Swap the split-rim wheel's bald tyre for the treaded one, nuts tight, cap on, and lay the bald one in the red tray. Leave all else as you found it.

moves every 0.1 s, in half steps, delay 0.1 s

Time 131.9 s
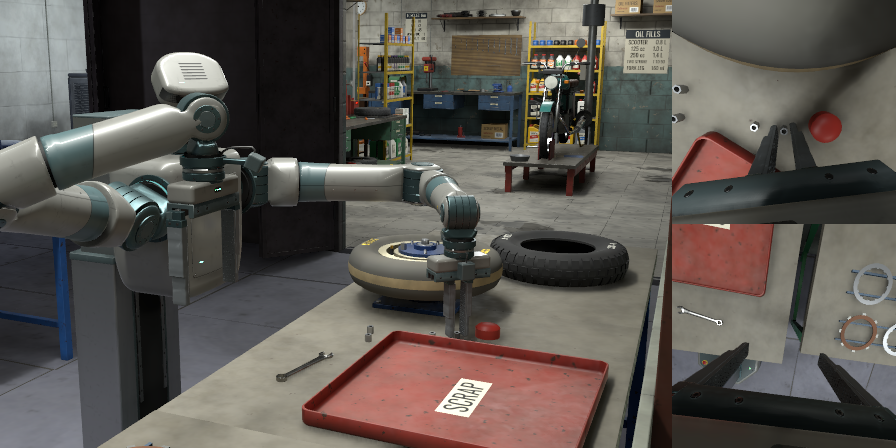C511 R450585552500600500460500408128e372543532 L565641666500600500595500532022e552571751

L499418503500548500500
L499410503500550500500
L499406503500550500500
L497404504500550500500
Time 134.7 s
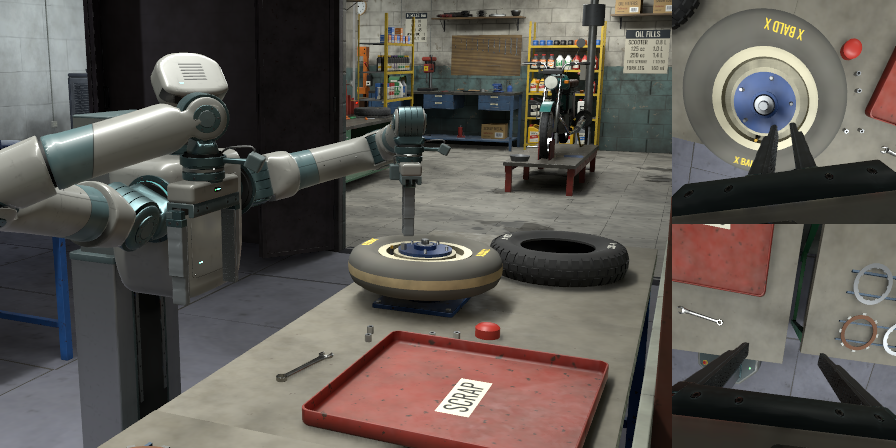C511 R450585553500600500460500408128e372543532 L542600728500600499498499400022e528557809

L492532520502550499500
L496532509502546499500
L497528504500540500500
L498524501500528500500
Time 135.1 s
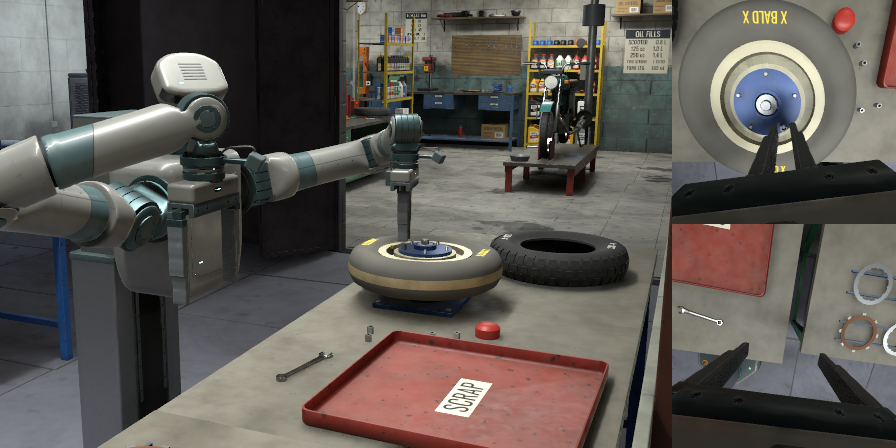C511 R450585553500600500460500408128e372543532 L541605733500600500472500404022e525561813

L498522501500516500500
L498518501
hold
hold
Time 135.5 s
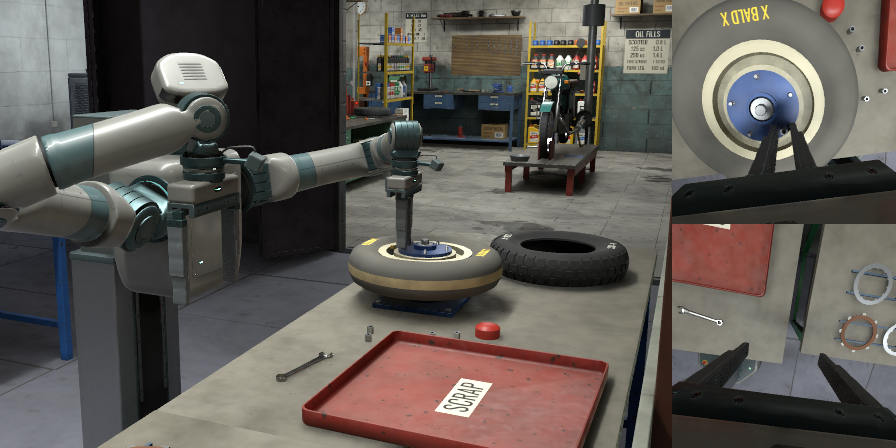C511 R450585553500600500460500408128e372543532 L541609733500600500460500408022e525563813

hold
hold
L501498502500500500478
L501498502500492500500
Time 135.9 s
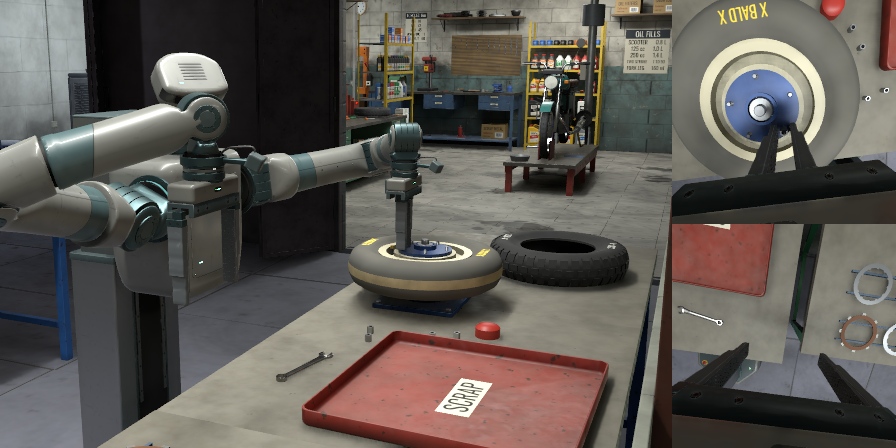C511 R450585553500600500460500408128e372543532 L541609733500600500460500408022e525563814

L501498502500454500500e499488498
L500498500500412500500
L500498500500378500500
L501496502500362500500
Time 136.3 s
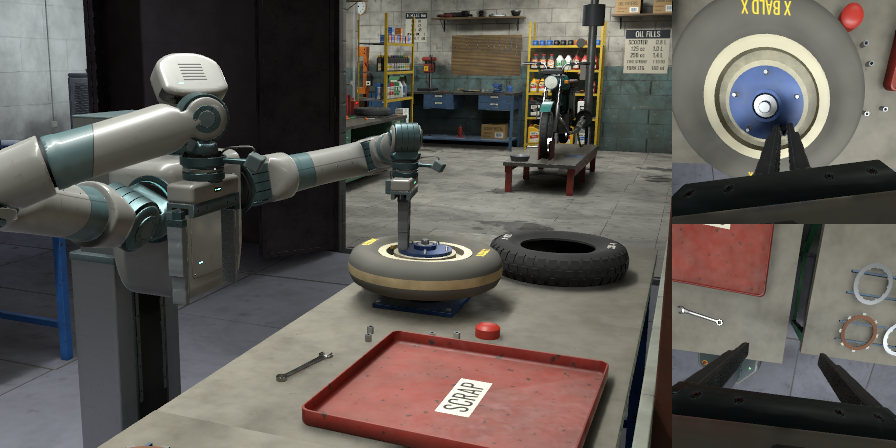C511 R450585553500600500460500408128e372543532 L541609733500600500485500401012e524562814

L501496502500356500500
L501496502500354500500e500494500
L501496502500352500500
L501496502500352500500
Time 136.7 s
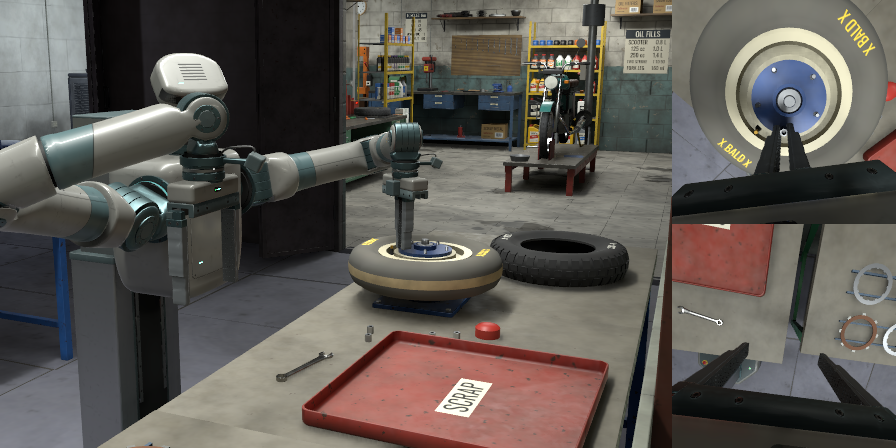C511 R450585553500600500460500408128e372543532 L541609733500600500550500414012e524561814

L499496503500352500500e500488496
L499496503500354500500
L499496503500354500500
L499496503500354500500
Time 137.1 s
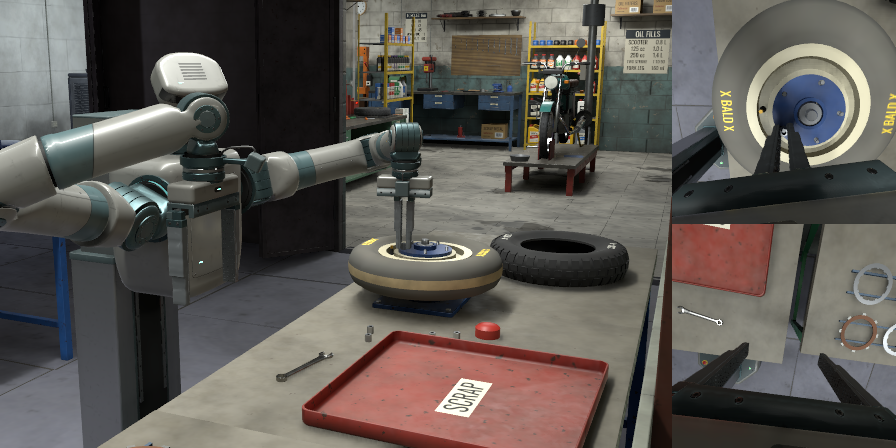C511 R450585553500600500460500408128e372543532 L541609733500600500599500485012e524560814

L499496503500352500500e499490498
L499496503500352500500
L499496503500352500500
L499496503500352500500
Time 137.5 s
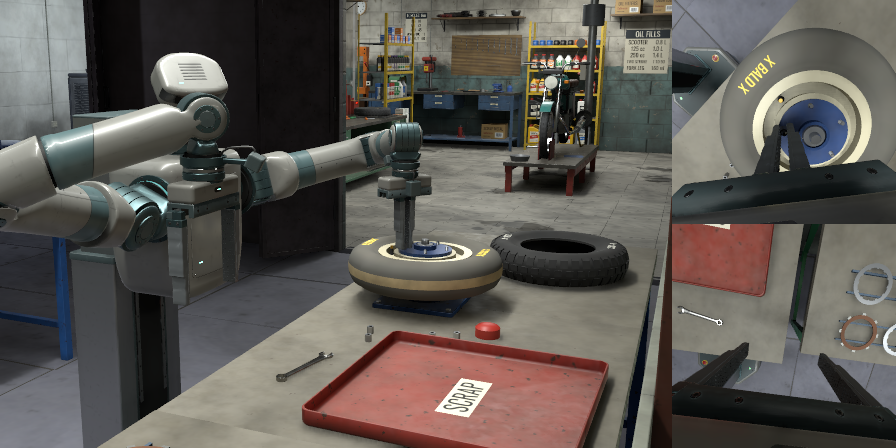C511 R450585553500600500460500408128e372543532 L541609733500600500580500560012e524559814

L498496501500352500500e499486498
L498496501500354500500
L498496501500354500500
L498496501500354500500
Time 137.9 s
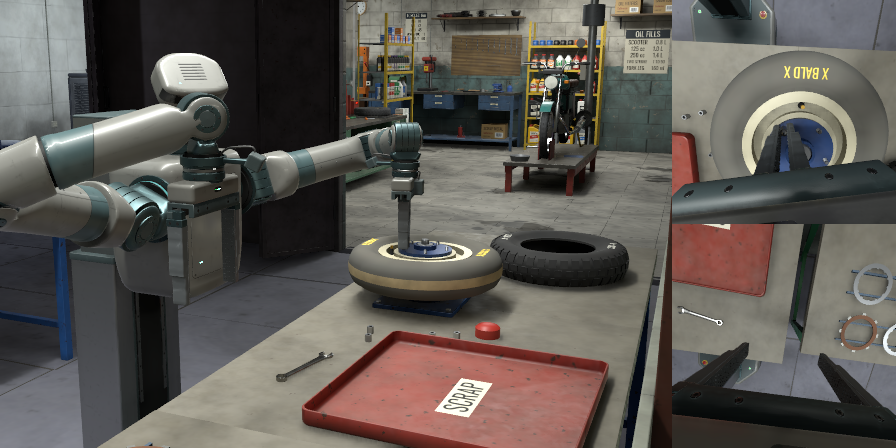C511 R450585553500600500460500408128e372543532 L541609733500600500512500599012e523557814

L498496501500354500500
L498496501500354500500e501492497
L498496501500354500500
L498496501500360500500
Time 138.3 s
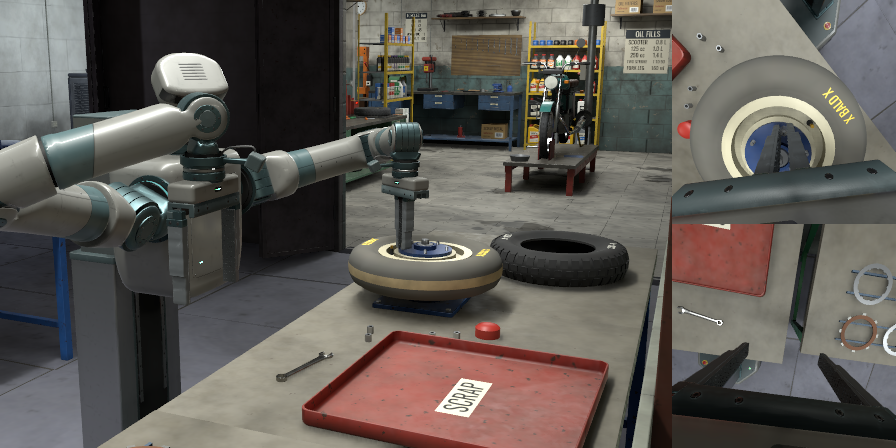C511 R450585553500600500460500408128e372543532 L541609733500600500446500584012e523557814

L498496501500398500500
L498498501500440500500
hold
hold
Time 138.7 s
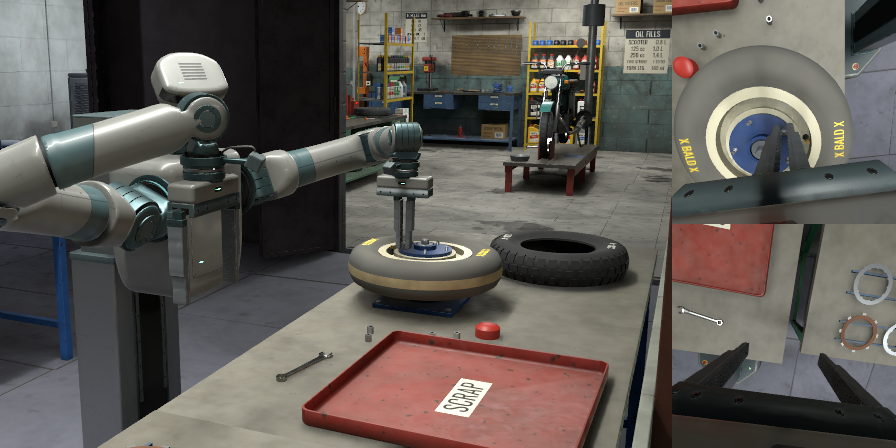C511 R450585553500600500460500408128e372543532 L541609733500600500407500535012e523556814

hold
hold
L498498501500502500510
L498498501500510500500
L498498501500546500500e501496497
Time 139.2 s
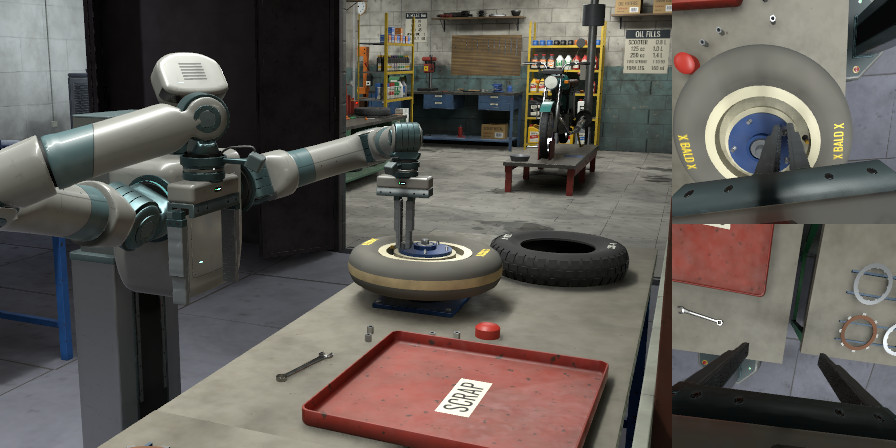C511 R450585553500600500460500408128e372543532 L541609733500600500406500534020e523556814

L498498501500588500500
L498498501500622500500
L498498501500638500500
L499498503500644500500e502504499
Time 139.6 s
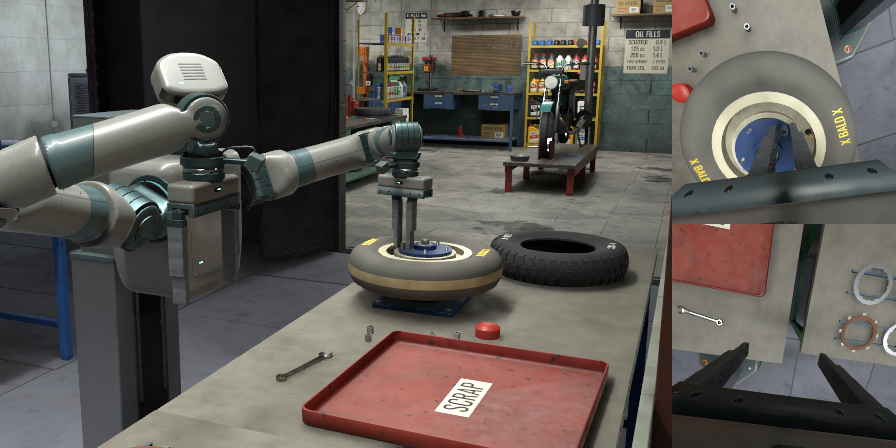C511 R450585553500600500460500408128e372543532 L541609733500600500424500565022e523556814

L499498503500646500500
L499498503500648500500
L498498501500648500500
L498500501500648500500e504508498
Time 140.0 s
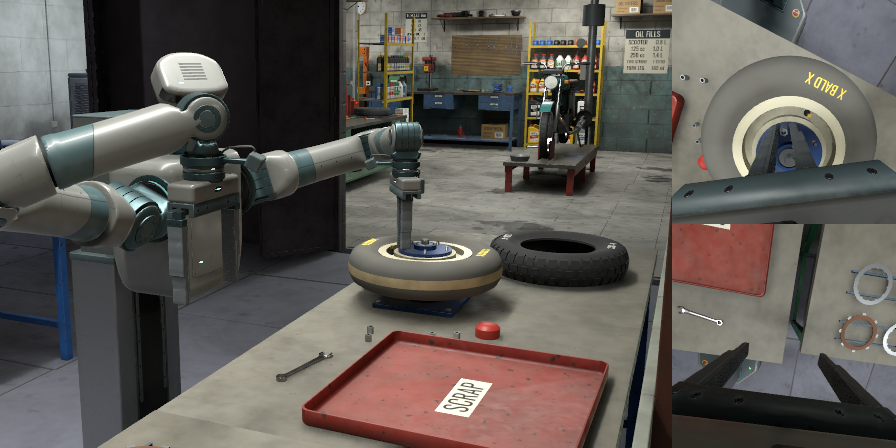C511 R450585553500600500460500408128e372543532 L541609733500600500493500600022e523557814

L500500500498648501500
L498498501498646501500
L498498501500646500500e502504499
L498498501500646500500
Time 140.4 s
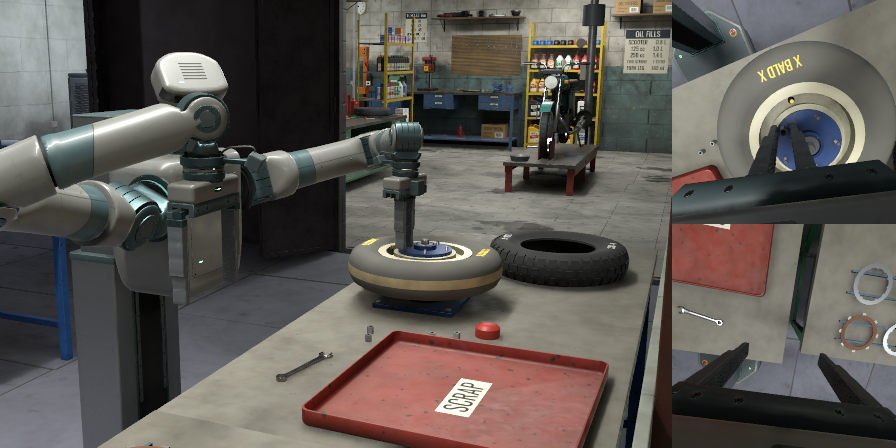C511 R450585553500600500460500408128e372543532 L541609733500600500567500574022e524558814

L498498501500648500500
L498498501500648500500
L498500501500648500500e504508498
L498500501500648500500
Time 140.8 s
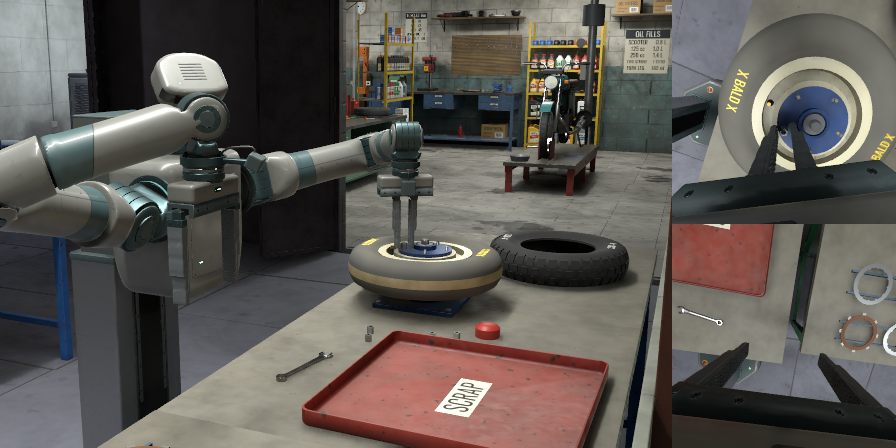C511 R450585553500600500460500408128e372543532 L541609733500600500600500504022e524559814

L498498501500646500500
L498498501500646500500e501504502
L498498501500646500500
L498498501500648500500
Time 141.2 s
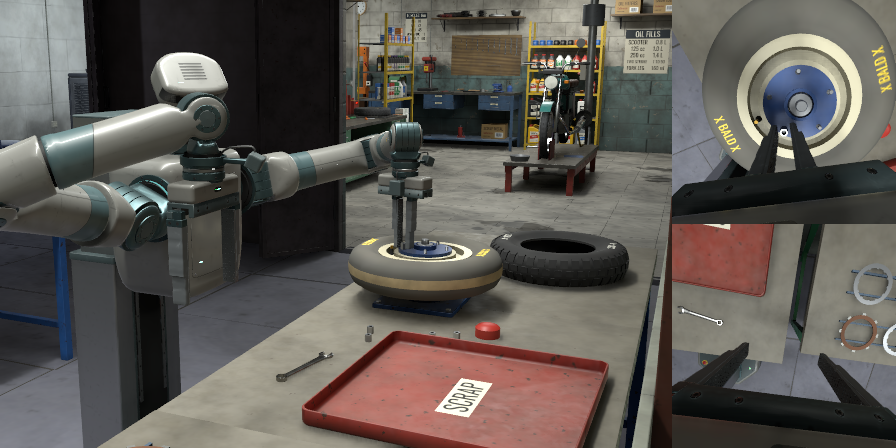C511 R450585553500600500460500408128e372543532 L541609733500600500579500438022e524561814

L498498501500648500500
L498500501500648500500e502504499
L499500503500646500500
L499498503500646500500
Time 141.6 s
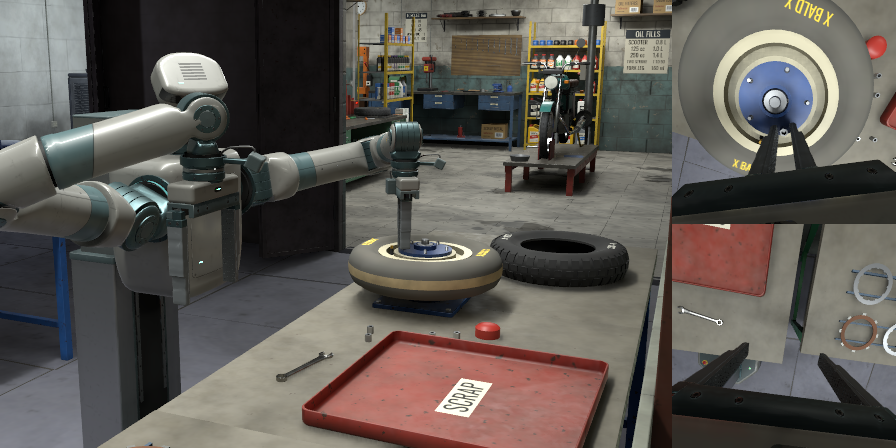C511 R450585553500600500460500408128e372543532 L541609733500600500500500400022e525562814

L498498501500640500500
L498498501500604500500
L498500501500562500478
L498500501500528500500
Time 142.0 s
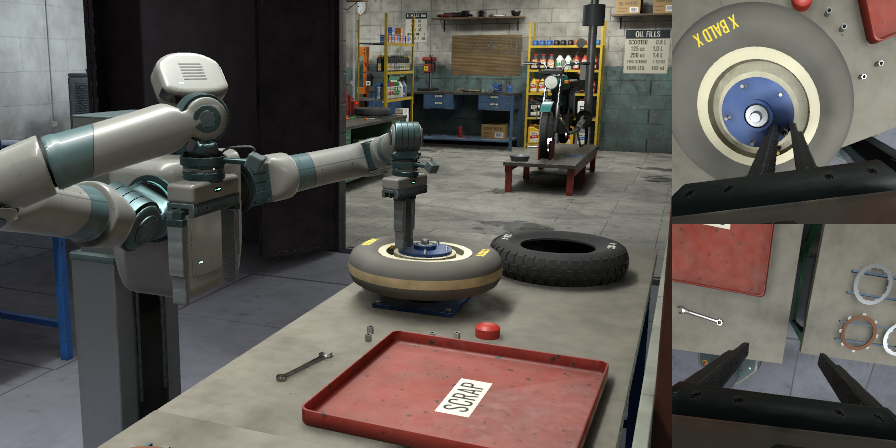C511 R450585553500600500460500408128e372543532 L541609733500600500432500426022e525563813

L498498501500504500500
L498498501500460500500
L498498501500412500500e498490501
L498498501500378500500
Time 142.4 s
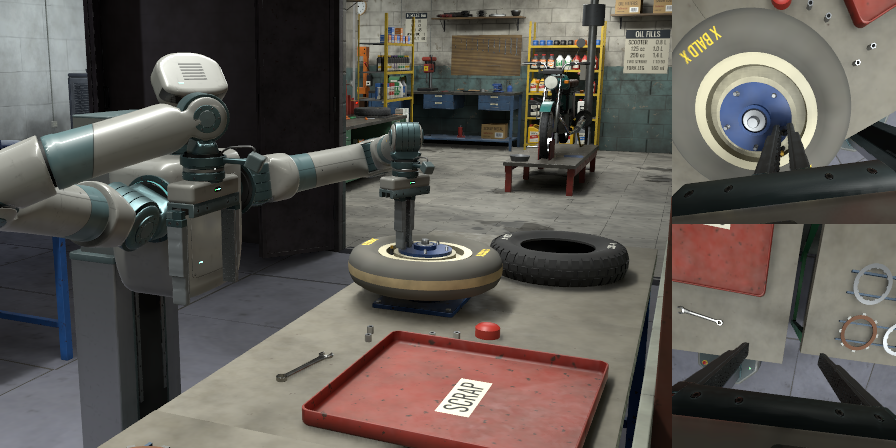C511 R450585553500600500460500408128e372543532 L541609733500600500427500431012e525563813

L498498501500360500500
L499498503500356500500
L499498503500354500500
L499498503500352500500e499490498
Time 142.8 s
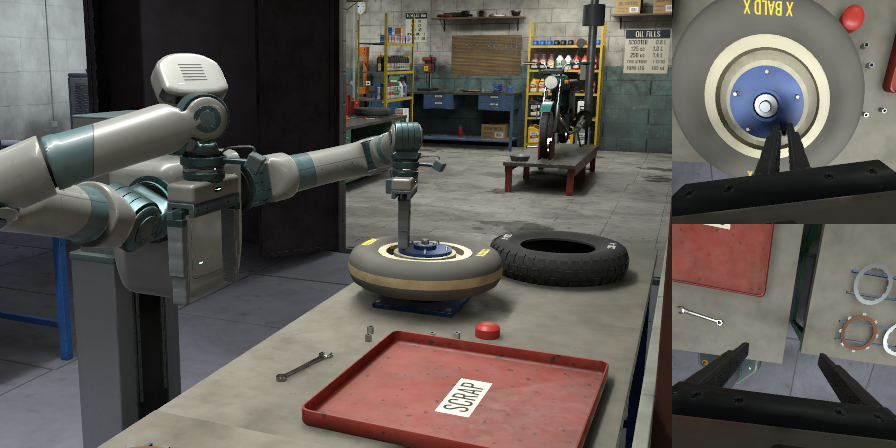C511 R450585553500600500460500408128e372543532 L541609733500600500489500401012e524562814

L498498501500352500500
L498498501500352500500
L498498501500352500500
L498498501500352500500e501492497
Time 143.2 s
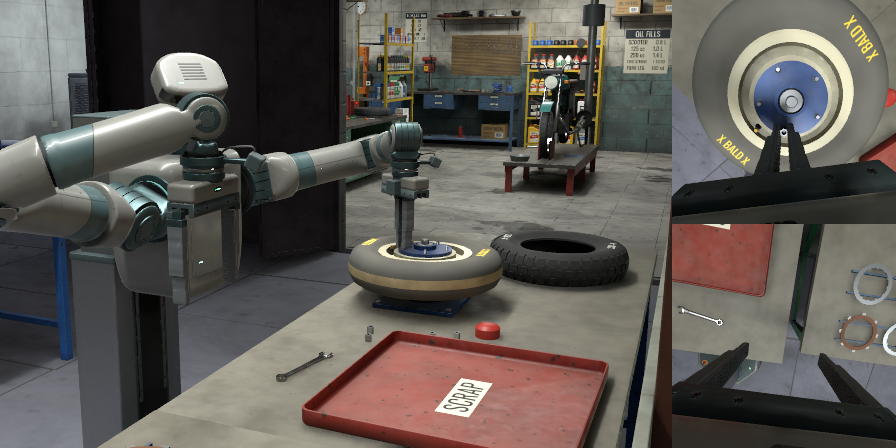C511 R450585553500600500460500408128e372543532 L541609733500600500564500423012e524561814

L498498501500352500500
L498498501500352500500
L498498501500352500500e501492497
L498498501500352500500
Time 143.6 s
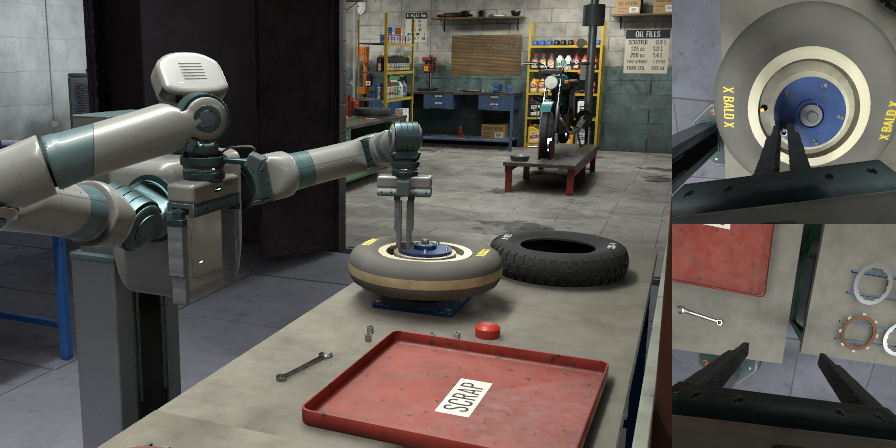C511 R450585553500600500460500408128e372543532 L541609733500600500600500492012e524560814

L498498501500352500500e498488501
L498498501500352500500
L498498501500352500500
L498498501500352500500
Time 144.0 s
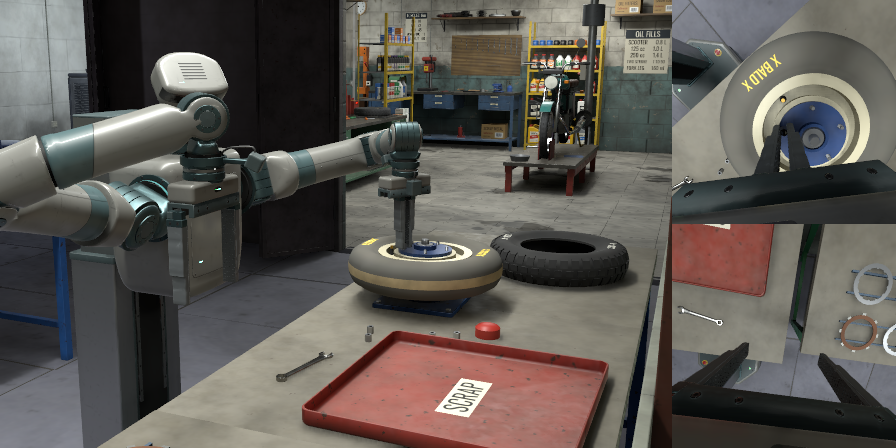C511 R450585553500600500460500408128e372543532 L541609733500600500575500567012e524558814

L498498501500352500500e499488498
L498498501500352500500
L498498501500352500500
L498498501500352500500
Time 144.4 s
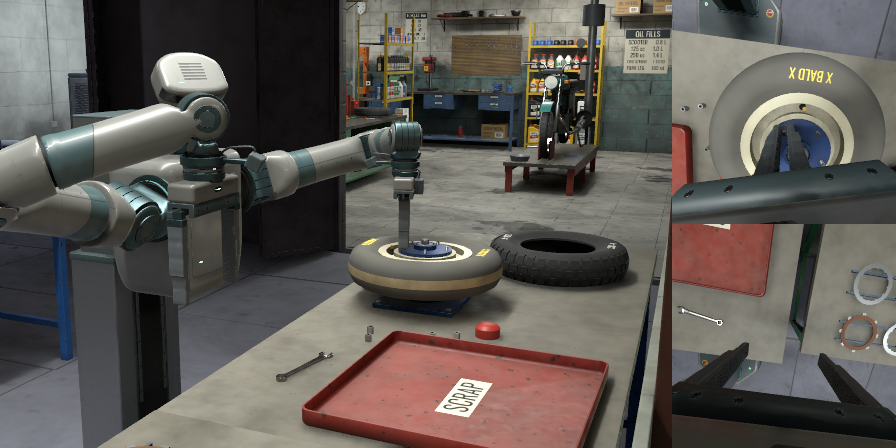C511 R450585553500600500460500408128e372543532 L541609733500600500514500599012e523557814

L498498501500352500500
L498498501500352500500e499490498
L498498501500360500500
L498498501500398500500
